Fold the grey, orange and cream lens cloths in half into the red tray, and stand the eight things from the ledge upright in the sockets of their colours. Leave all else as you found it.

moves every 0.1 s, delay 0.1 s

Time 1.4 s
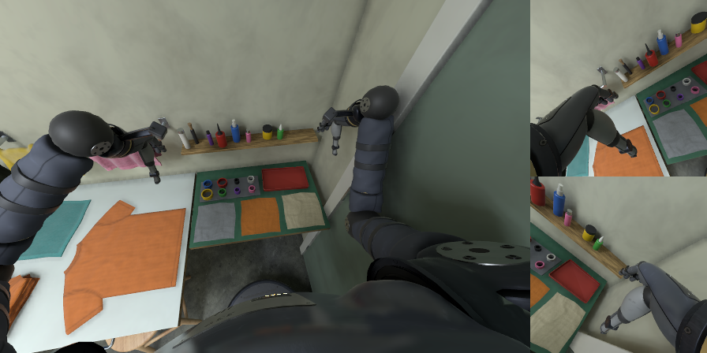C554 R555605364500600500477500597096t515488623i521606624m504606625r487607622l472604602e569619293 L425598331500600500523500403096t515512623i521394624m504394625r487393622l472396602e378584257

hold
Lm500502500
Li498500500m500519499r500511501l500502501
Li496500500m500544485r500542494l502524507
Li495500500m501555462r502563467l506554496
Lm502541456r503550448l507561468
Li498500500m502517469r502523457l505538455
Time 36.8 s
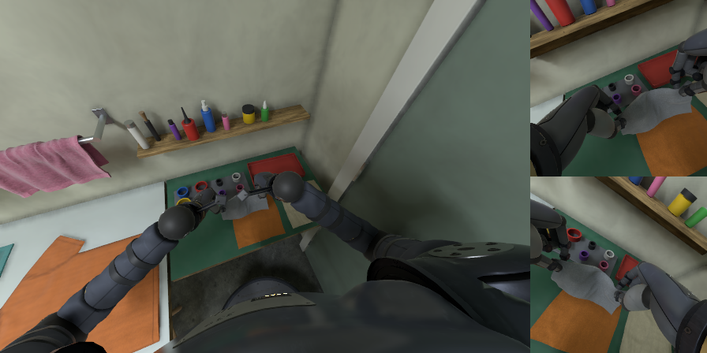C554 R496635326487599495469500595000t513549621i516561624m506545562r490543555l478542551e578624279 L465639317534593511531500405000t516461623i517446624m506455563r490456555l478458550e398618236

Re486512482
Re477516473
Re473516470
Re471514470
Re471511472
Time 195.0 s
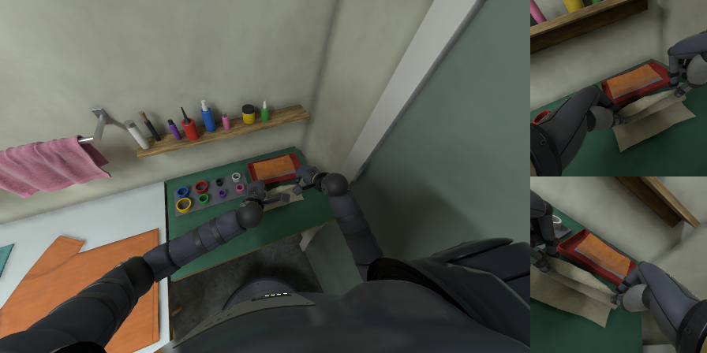C554 R535651349488598514474483595000t515538625i517551626m507545563r490543556l478542551e577631249 L503652336531591525527517405000t515457626i516443627m506454563r489457556l478458551e423621262

R500509498502500501500 L501509498
R501509498 L501508498501500500500
R501508498501500500500 L500507498501500500500
R501506498501500500500 L500506498501500500500
R500505499 L500505498
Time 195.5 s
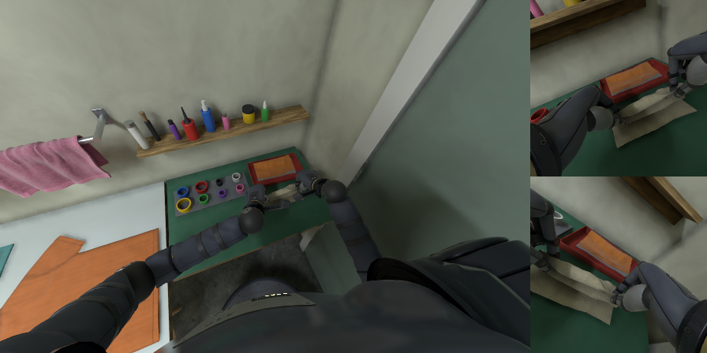C554 R535655348488598517474480594000t515538625i517551626m507545563r490543556l478542551e578631245 L503656335531591528527520406000t515457626i516443627m506454563r489457556l478458551e423622260

L500503499
hold
hold
hold
R500500501499500500500 L500499502499500500500
R499499503498500499500 L499499504498500500500
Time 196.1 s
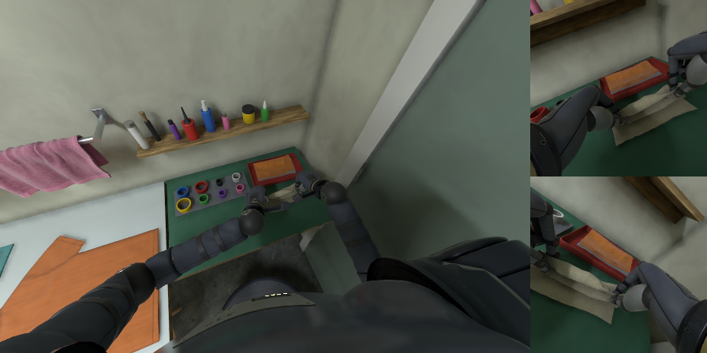C554 R535656348487598517474480594000t515538625i517551626m507545563r490543556l478542551e578631244 L503657335531591528527520406000t515457626i516443627m506454563r489457556l478458551e423623259

R498499506497500499500 L498499506497500499500
R497500508495500499500 L497499507495500499500
R497500509495499498500 L496499509495500499500
R497499509495499498500 L497500509495500498500
R497500508494500498500 L497500509494500498500
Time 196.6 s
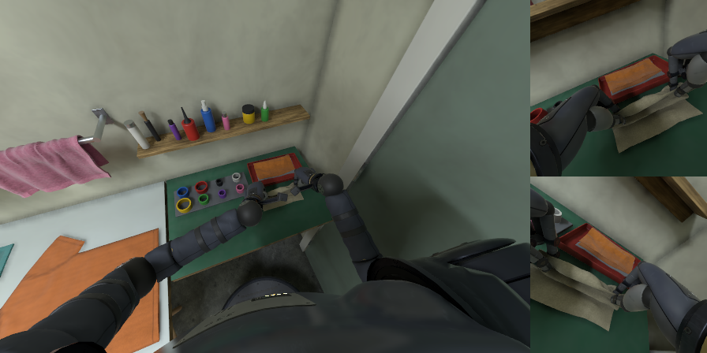C554 R534656351490599510473487595000t515538625i517551626m507545563r490543556l478542551e576631251 L502657338532592522527513405000t515457626i516443627m506454563r489457556l478458551e424621262

R496500508494500498500 L497500509494500499500
R496501509495500498500 L496500509495500499500
R497500508495500499500 L497500508495500498500
R498501506496500499500 L498500506496500498500
R499500504497500499500 L498500505497500499500
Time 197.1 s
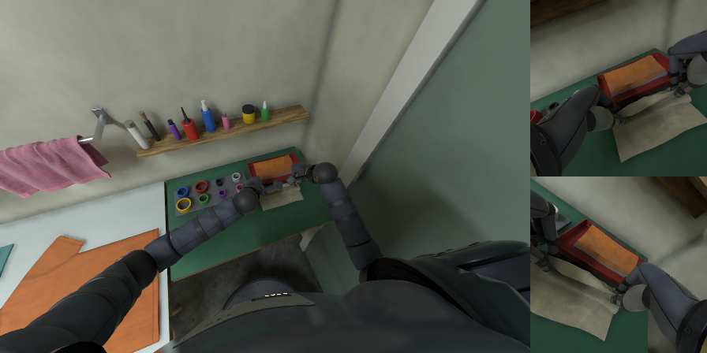C554 R532656355492600500473498596000t515538625i517551626m507545563r490543556l478542551e574631260 L501657342535593512527502404000t515457626i516443627m506454563r489457556l478458551e424619265

R499500502
hold
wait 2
Rt502523491i504480491m500500501r500500501l500500501 Lt502477491i504523490m500501501r500500501
Rt501509496i501494497m500499505r500498503l500500503 Lt501493496i502510495m500501504r500500503l501502502
Rt500494499i498512501m499501507r500499505l500499505 Lt500510499i499494499m500502508r501502508l501502506
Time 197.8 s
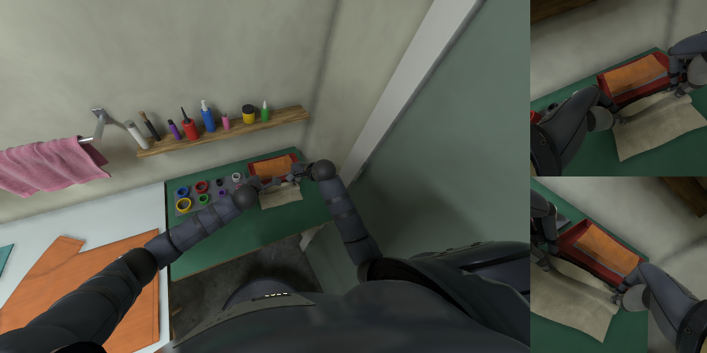C554 R532656356493600498473500596000t515538625i517551626m507545563r490543556l478542551e573631263 L500657343536593511527500404000t515457626i516443627m506455563r490458556l478458551e424618266

Rt500488499i498518501m499499509r500499505l501498504 Lt499515499i498490499m500501509r500501506l501502507
Rt500486500i498517500m500498505r500499504l500499503 Lt500518499i498488500r500501503
Rt500491500i499508499m500499504r500500502 Lt500511500i499493500m500500503r500500502l500501502
Rt500497500i500501499r500500502l500500502 Lt500504500i500498500m500500502r500500502l500500502
Rr500500502 Lr500500502
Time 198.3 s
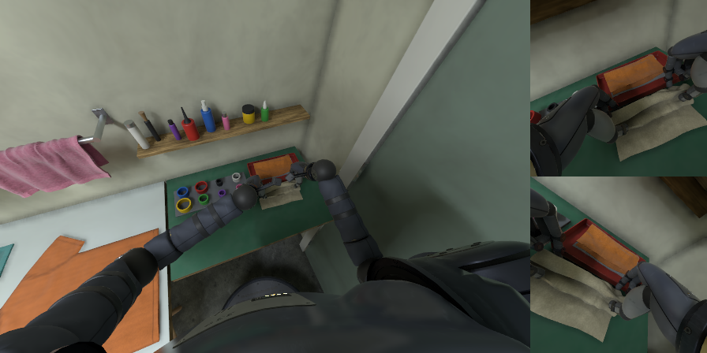C554 R532656356493600498473500596015t515526624i515568626m506543573r490541563l478540556e573631263 L500657343536593511527500404014t515474624i515432625m506456573r490459563l479461558e424618266

Rr500500502 Lr500500502
Rr500500502l501500501 Lr500501501
R500499501 L500499500
R500496501r500499501l500499501 L500496501500499501500e499496505
R500492502500501500500l500499501 L499492502e499495507
R499489502 L499489502499499501500
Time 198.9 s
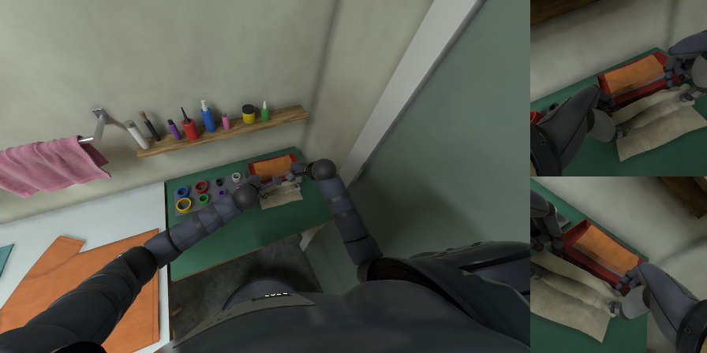C554 R532656356493600498473500596015t515526624i515568625m506543574r490540566l478540559e573631263 L500656344535593511528501404015t515474624i515432626m506457574r490460566l478461560e424618267

R499487500500501500500 L499487499499499501500
R500485497 L500485497499499502500
R502487494 L500487494
R502491493 L501490492
R503496491 L501496490500500501500
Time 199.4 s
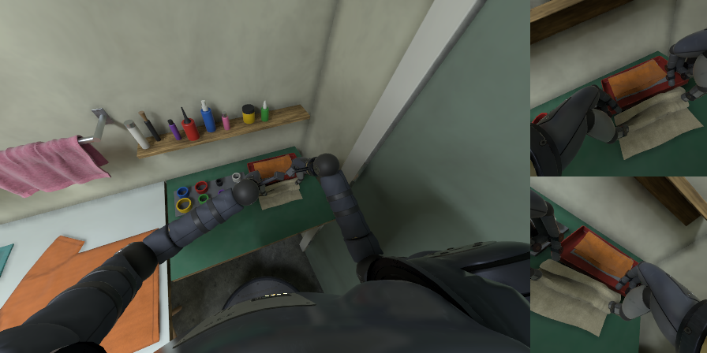C554 R532649355493600499474500597015t515526624i515568625m506543574r490540566l478539559e573630265 L500649342533594510529500404015t515474624i515432626m506457574r490460566l478461560e424616269

R503499488 L501499489
R504501486 L501501487499500501500
R505502485 L502501486
R505502486 L503501487500500501500
R505504488 L502503488
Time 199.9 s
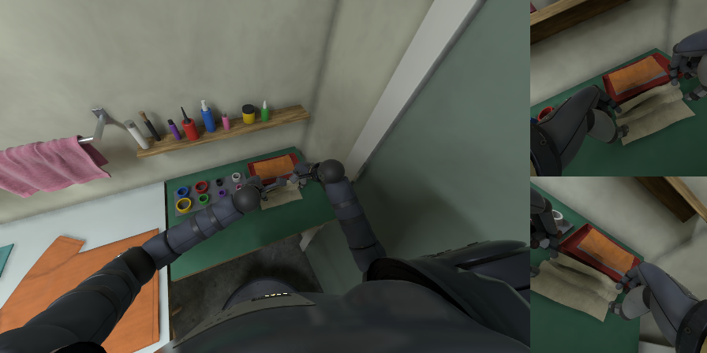C554 R535649348493600498474500597015t515526624i515568625m506543574r490540566l478539559e576631259 L500649336531594510530500404015t515474624i515432626m506457574r490460566l478461560e423618267

R504506489 L502506489499501501500
R503507490 L502508490498501501500
R503508491 L502508492
R503507494 L501507494e500500499
R502505496 L500505497
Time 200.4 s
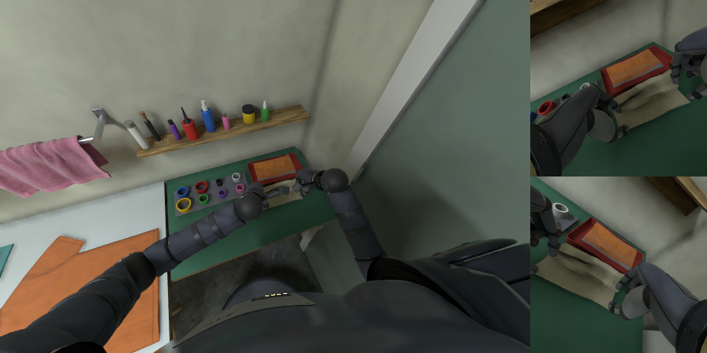C554 R536652343493600498474500597015t515526624i515568625m506543574r490540566l478539559e578631252 L501652331530595508529499404015t515474624i515432626m506457574r490460566l478461560e423619264

L500502499
hold
hold
R499501500t500498500i500502500 L499501500t500502500i500498500
R498503499 L499503501
R498506499501500500500 L498505502500499501500
